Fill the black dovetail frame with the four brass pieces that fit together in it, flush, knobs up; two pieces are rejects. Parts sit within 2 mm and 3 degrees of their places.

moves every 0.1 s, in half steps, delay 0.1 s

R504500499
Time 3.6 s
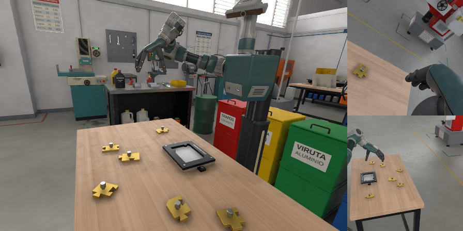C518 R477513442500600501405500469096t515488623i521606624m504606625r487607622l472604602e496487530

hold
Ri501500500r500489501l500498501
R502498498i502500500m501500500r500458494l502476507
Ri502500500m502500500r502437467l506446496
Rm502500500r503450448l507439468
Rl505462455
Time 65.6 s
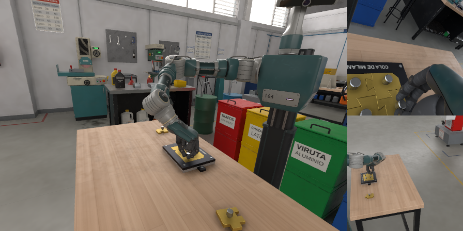C518 R517584385505600501597495476007t516536624i524562626m506553624r490543556l478542551e504509461

Rt500497500i499502500m500504501
Rt500494500i499506499m500513500r500498504l500500502
Ri500504499m500514500r500499504l500499503
Rt499496500i501501499m500508500r500498507l501497504
Rt499498500i501498500m500501500l501498505
R504492499r500500503l500500503
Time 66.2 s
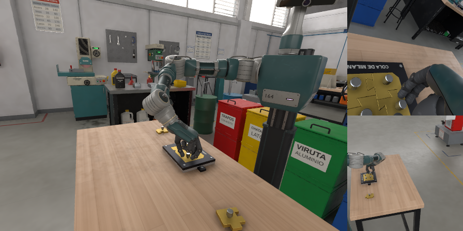C518 R517584385505600501597495476023t516530624i523568625m506568625r490541560l478540554e504509461

R504478499r500500502l500500503
R504466499t500493500i500506500m501506500r500500502
R502462500t500490500i500509500m501509500
R501460494r500500502l501500501
R500454486500500502500
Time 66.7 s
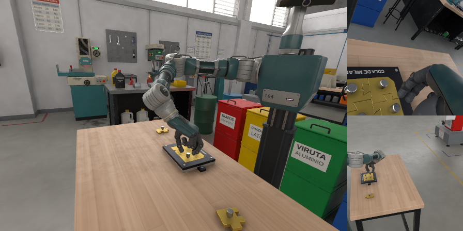C518 R517578385505600501597495476032t515524624i524571625m506571625r490541565l478539559e504507462

R498438474499500504500l500500501
R496422464499500506500
R496420462499500506500e505458471
R497434470499500506500e504466475
R497458480e503480483
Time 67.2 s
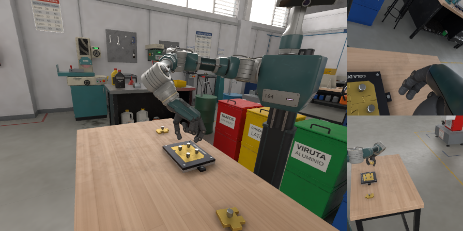C518 R515564379502600500597498476041t515519624i524575625m507575625r490541566l478539560e505499458

R501482492
hold
hold
hold
hold
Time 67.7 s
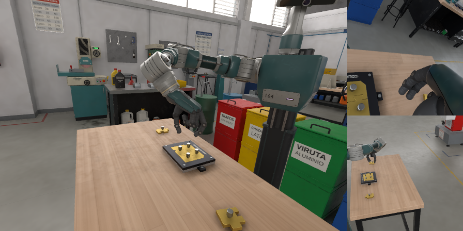C518 R514557375500600500597500476041t515519624i524575625m507575625r490541566l478539560e506496456

hold
hold
hold
hold
hold
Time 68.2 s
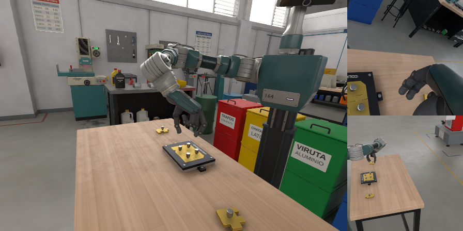C518 R514557376500600500597500476041t515519624i524575625m507575625r490541566l478539560e506496456

hold
hold
hold
hold
R502498500
done
